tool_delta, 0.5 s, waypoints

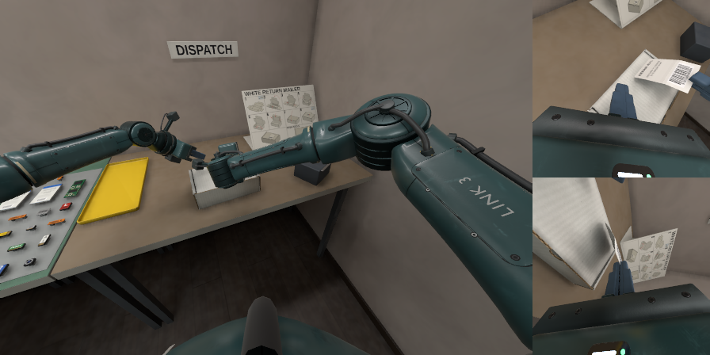R -98 315 506, -3 41 91, -18 -90 40, 0. L -233 329 547, 44 67 60, 81 -1 -58, 0. Base. Head -1 38. Camera 1288, 0 62 79, 100 0 0

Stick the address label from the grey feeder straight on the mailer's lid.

R524500494500500500501 L500500501499500501503 B500500500
